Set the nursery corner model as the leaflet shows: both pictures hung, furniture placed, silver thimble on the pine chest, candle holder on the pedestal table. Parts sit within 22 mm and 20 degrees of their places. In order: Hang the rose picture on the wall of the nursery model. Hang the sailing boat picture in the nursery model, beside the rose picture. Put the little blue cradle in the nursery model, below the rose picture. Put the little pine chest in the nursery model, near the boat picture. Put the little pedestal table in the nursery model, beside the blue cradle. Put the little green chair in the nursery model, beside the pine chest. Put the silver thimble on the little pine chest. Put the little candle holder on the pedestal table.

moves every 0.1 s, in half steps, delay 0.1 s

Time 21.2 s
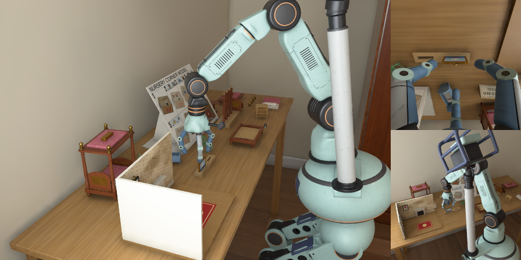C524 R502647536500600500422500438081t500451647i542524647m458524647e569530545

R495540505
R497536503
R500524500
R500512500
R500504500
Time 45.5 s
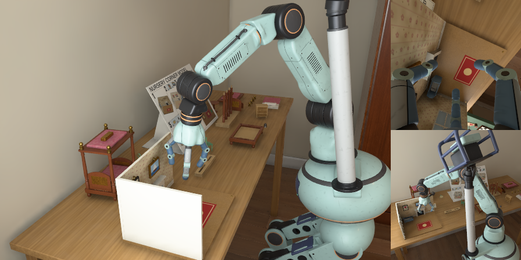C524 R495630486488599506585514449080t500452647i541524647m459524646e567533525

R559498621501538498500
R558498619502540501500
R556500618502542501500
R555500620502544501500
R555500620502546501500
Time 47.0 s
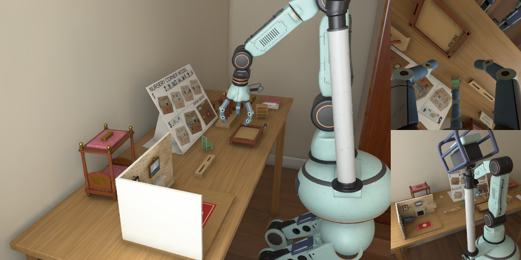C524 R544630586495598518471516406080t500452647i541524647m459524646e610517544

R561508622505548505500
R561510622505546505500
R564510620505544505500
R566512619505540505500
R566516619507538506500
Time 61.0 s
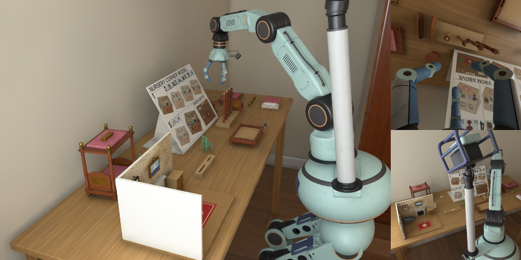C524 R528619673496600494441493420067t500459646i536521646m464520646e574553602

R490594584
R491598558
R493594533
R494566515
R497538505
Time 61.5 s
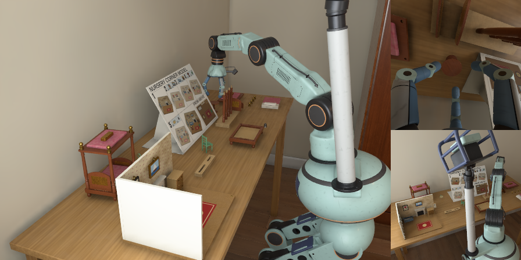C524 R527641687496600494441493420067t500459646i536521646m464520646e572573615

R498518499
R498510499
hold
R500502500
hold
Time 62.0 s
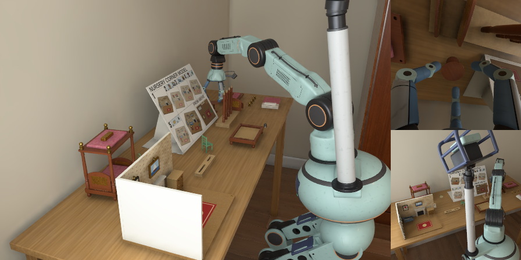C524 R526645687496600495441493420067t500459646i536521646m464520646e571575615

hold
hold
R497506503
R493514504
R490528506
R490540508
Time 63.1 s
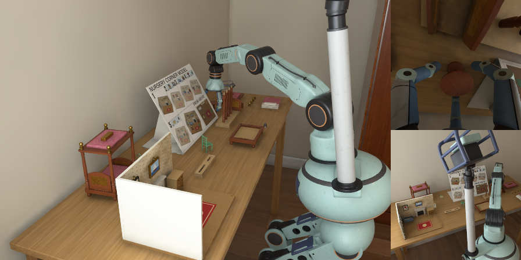C524 R524659689496600495441493420067t500459646i536521646m464520646e569583618

hold
R500500500t500506500i495497500m505498500
Rt500512500i490494500m510495500
Rt500512500i490494500m510495500
Rt500512500i490494500m510494500
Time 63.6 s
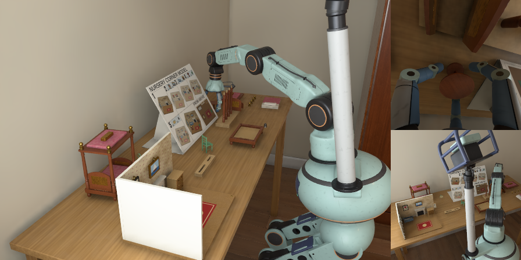C524 R524659689496600495441493420053t500467647i530517646m470517646e569583618

Rt500512500i490495500m510494500
Rt500512500i490495500m510494500
Rt500512500i490494500m510494500
Ri490494500m510494500
Rt500505500i494496500m504497500
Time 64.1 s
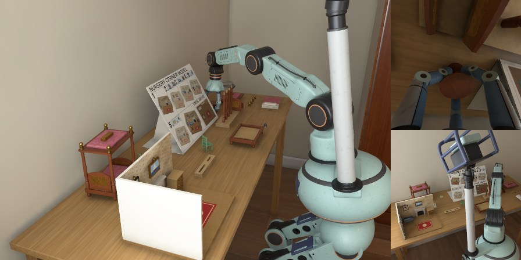C524 R524659689496600495441493420016t500486647i515508647m485508647e569583618

Rt500503500i495497500m505497500
Rt500502499i498499499m503499499
Rt500504498i495497497m506497497
hold
hold
R500486500
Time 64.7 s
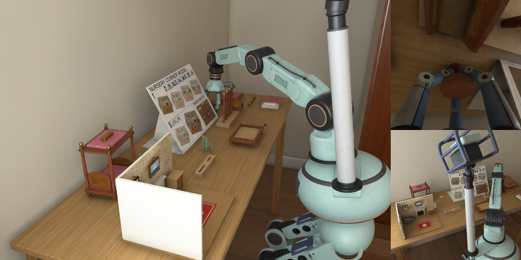C524 R524659689496600495441493420009t500488646i512506646m489506646e569583618

R501466498t500502499i497498498m503499498
R500438494i497499499
R499412487
R499394473
R497386456i497498498m503498499
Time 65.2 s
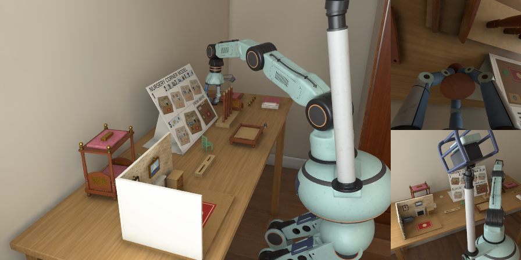C524 R524644687496600495441494420010t500488646i512507646m488507646e570573614

R495390434500498500500
R495404416498496499500
R493422401498496499500t500503499i496498498m504498498
R492438390500496500500
R490452380500496500500t500503498
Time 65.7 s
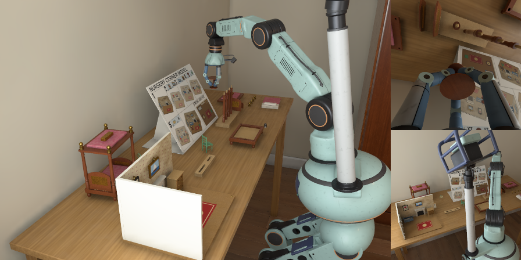C524 R523618666496600495443493418009t500489646i512507646m488506646e574546594

R489464375499494498500m504498498
R488476373i496497498
R486486374498496499500
R485492370498494499500
R482498371498494499500
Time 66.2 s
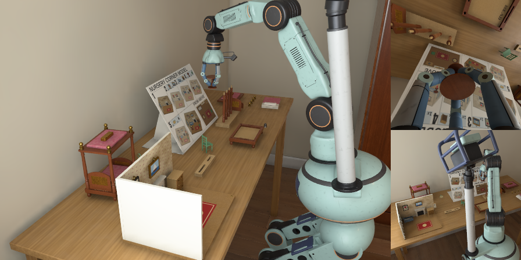C524 R520611635496600495446494416009t500489646i512506646m489506646e579531574

R482504373498494499500
R482508373498494499500
R480510373498494499500
R480514373498494499500
R480518373498494499500
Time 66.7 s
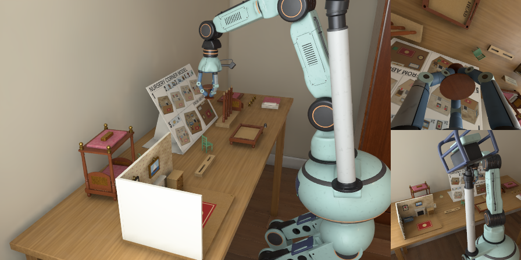C524 R514613596497600495451494413009t500489646i512506646m489506646e588523556

R479520375498494499500
R477522374498494501500
R477524376498494501500
R477524376498494499500
R477526376498494499500
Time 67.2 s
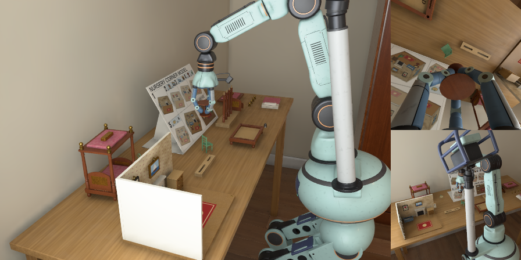C524 R509618562497600495456494410009t500489646i512506646m489506646e589522551

R478526372
R478526372498496501500
R477526374498494499500
R478528372
R478528372499496502500
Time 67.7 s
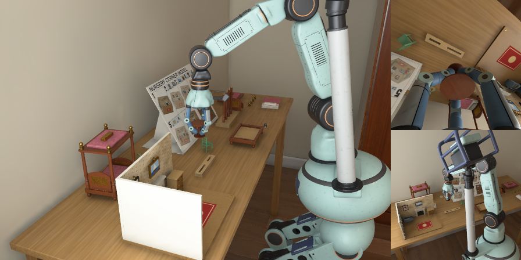C524 R504625532498600495460494409009t500489646i512506646m489506646e582524546

R479526375499496502500
R480526373498496501500
R480528373
R480530373498498499500
R480530371
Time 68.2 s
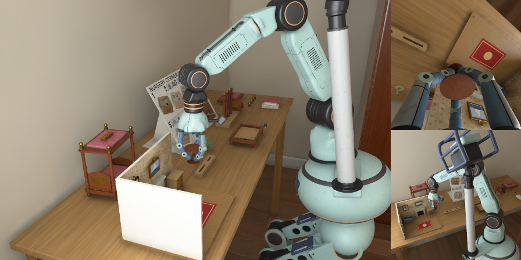C524 R499632494497600495463494407009t500489646i512506646m489506646e568532531

R479530375
R480532373
R479536375
R479540377
R480542394
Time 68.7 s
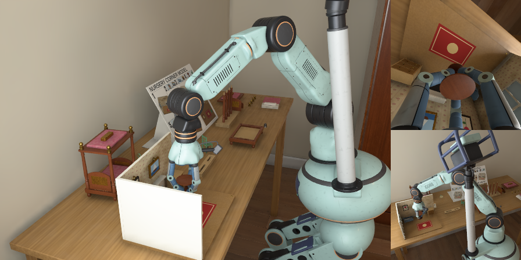C524 R494641460498600495463494407009t500489646i512506646m489506646e557546511

R482544411
R486536443
R491526471
R494514490
R497506497
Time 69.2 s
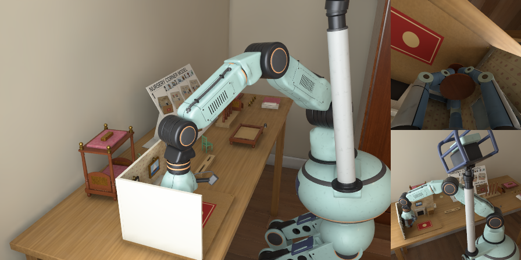C524 R490650443498600494463494407009t500489646i512506646m489506646e552558501

R498504499
R498502499
hold
hold
hold
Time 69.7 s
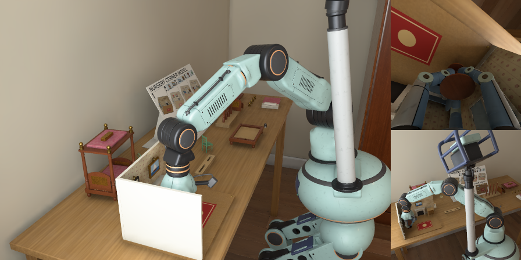C524 R490650442498600494463493407009t500489646i512506646m489506646e552558501

R498506499500498500500
R497514497
R493524494501500498500
R493528494
R495526497
R498518499
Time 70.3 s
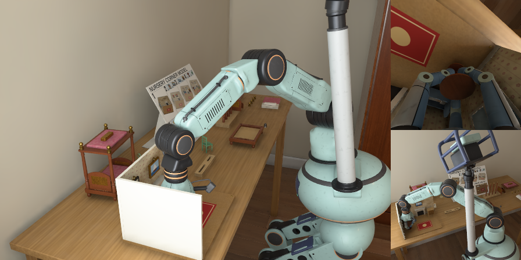C524 R489655441499600494464494407009t500489646i512506646m489506646e550561499

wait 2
R500502500
hold
Rt500501500i497499499
hold
Ri498499499m502499499
Rt500500499i500499500m500500501
Rt500498500i502501500m498501500
Rt500496500i504502500m496502500
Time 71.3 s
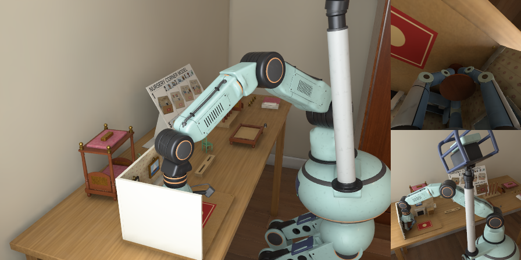C524 R489657441498600494464494407010t500488646i512506646m488507646e550563499

Rt500489501i510506500m490506500
Rt500477500i519512500m481511500
Rt500477501i519512501m481511501
Rt500484500
hold
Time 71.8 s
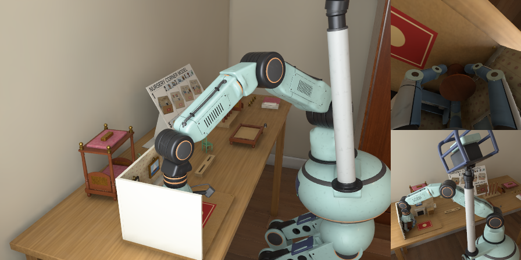C524 R489658441498600494464494407048t500467646i528516646m473516646e550563499

Rm497502500
Rt500499500
hold
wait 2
R500488500
R500476500
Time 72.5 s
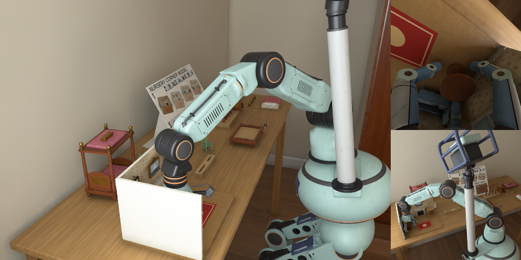C524 R489657441499600494464494407063t500460646i534520647m465520647e550562499

R500466500
R500462500
R500460500
R501462504t500506500i494497500m506497500
R505464522t500512500i489494500m511494500
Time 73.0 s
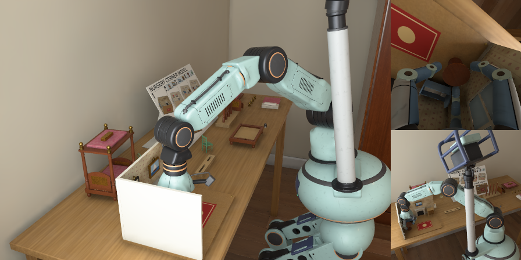C524 R489648441498600494464494407063t500461646i534520647m466520647e551559500

R507470545t500512500i489494500m511494500
R512466571t500512500i489493500m511494500
R517460591502498499500t500511500i489494499m511494499
R520458606502494499500t500503499i495497498m505497498
R520462613502488499500t500503500i496498500m504497500
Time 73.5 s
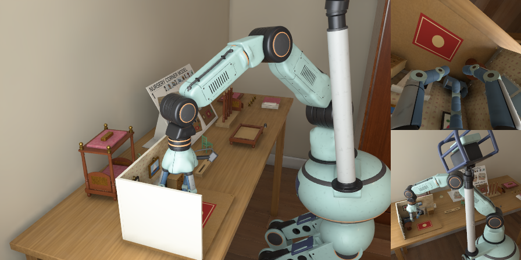C524 R492637462498600494466494406026t500479646i518511646m482511646e558544514

R521468617504478499500t500502499i497498499m502498499
R521474615504470499500t500505499i495497498m505497498
R523482616506466500500t500501500i499499500m501500500
R523488618506466500500t500502500i496498499m504498499
R522496620504468499500t500499501i501500501m499501501
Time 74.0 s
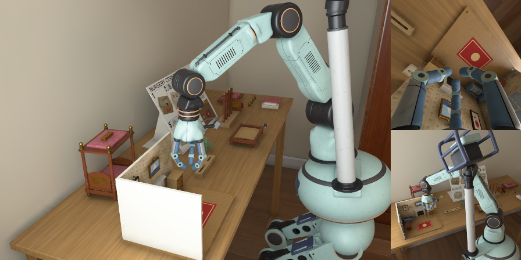C524 R498631490499600497488497401019t500482646i515509645m485509645e566533529

R522502620505470497500t500503499i496498499m503498499
R522508620504480499500t500501500i500500501m500500501
R522512620504488499500t500503499i497498499m503498499
R521514617t500499501i503502501m498501501
R520514619
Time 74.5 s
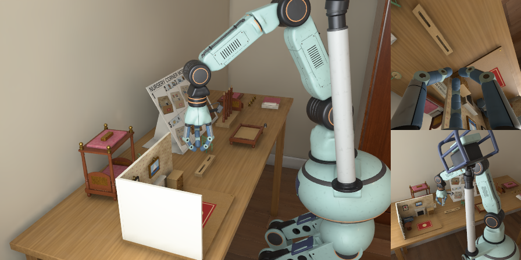C524 R504633526500600500508500400014t500484645i512507645m487507645e577526543

R518514621
R516516620
R516518620
R515516618
R514514605
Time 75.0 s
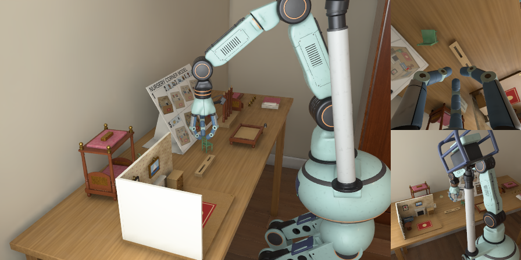C524 R509637558500600500508500400019t500482646i515509646m485509646e580525551

R510514589
R505510559
R502506533500500500500
R502502515
R502502509
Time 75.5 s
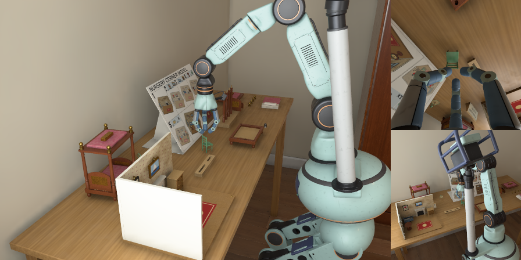C524 R511639573500600500508500400019t500482646i515509646m485509646e579526555

hold
hold
hold
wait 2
R496506501
R493514502
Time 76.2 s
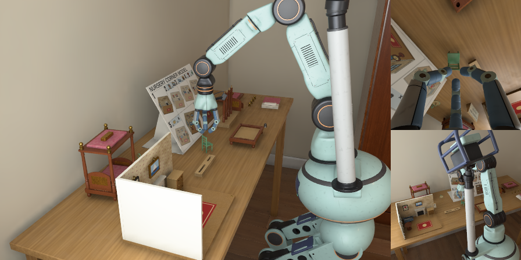C524 R511640573500600500508500400019t500482646i515509646m485509646e579526555

R495528505
R495536505
R497532503
R499522502
R500510500501500502500
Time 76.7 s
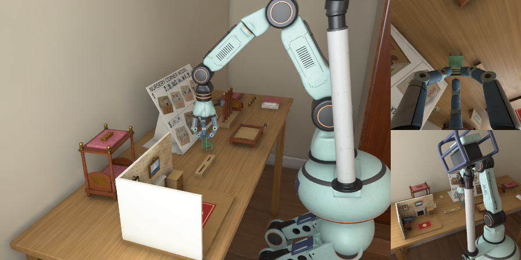C524 R510647574501600500508500400019t500482646i515509646m485509646e573529557

hold
hold
Rt500505500i497498500m503498500
hold
Rt500505500i497498500m503498500
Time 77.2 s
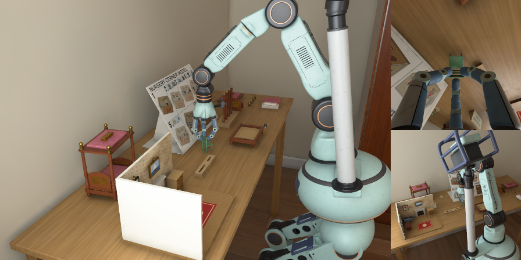C524 R510648574500600501508501400014t500486646i514508646m487508646e574529556

Rt500505500i496498500m504498500
Rt500505500i496498500
Rt500505500i496498500m504498500
Rt500505500i496498500m504498500
Rt500503500i496498500m499500500
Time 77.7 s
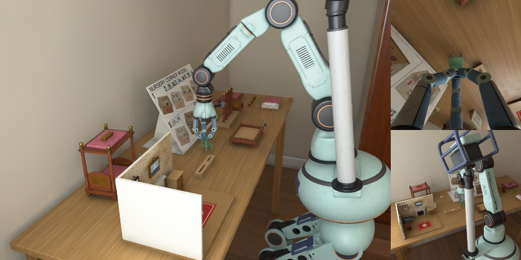C524 R509648574500600501508501400004t500492647i509505647m490506647e574529556

Rt500499500i496497500m499500500
Ri495497500
Rt500504498i496498498m506497498
Rt500509496i493496494m510494495
Rt500512495i490494492m513493493
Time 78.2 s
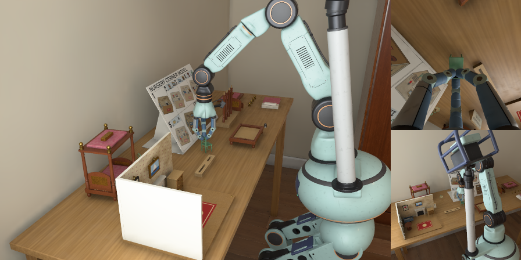C524 R509648574500600501508501400001t500493647i507504647m491506647e574529556

Rt500510495i490494493
hold
Rm511492493
hold
R500498500
R501488498
R498476493500506500500
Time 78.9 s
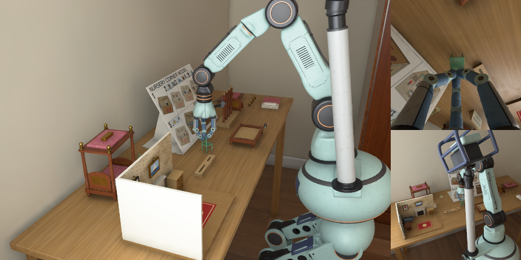C524 R510647574500600501508501400000t500494646i506504646m491506646e574529556

R496458476500520500500
R493442457500536500500
R491432440500552500500
R489432431499564498500
R487440430499570498500
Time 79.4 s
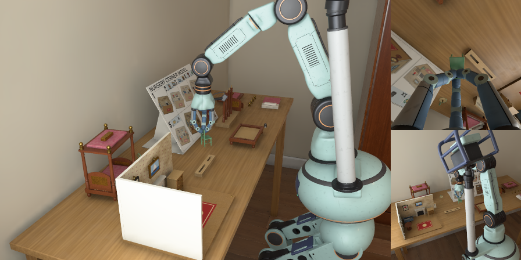C524 R508633564499600501476501403000t500494646i506504646m491506646e582524551

R489450431500570500500
R490458429500572500500
R492466428498572499500
R494476430498572499500
R495484426500572500500
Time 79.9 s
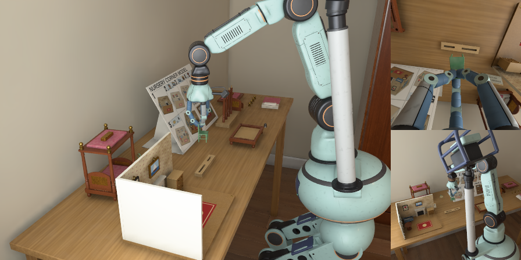C524 R505621544500600501422500438000t500494646i506504646m491506646e584523548

R497494427500572500500
R501502426498572499500
R505510427498572499500
R507518425500572500500
R510526424500574500500
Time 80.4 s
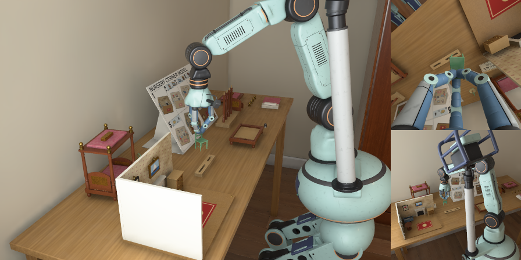C524 R505621524500600500400500500000t500494646i506504646m491506646e582524543

R512532424500572500500
R514540423500572500500
R517546420500570500500
R519548420500564500500
R519546428498552501500
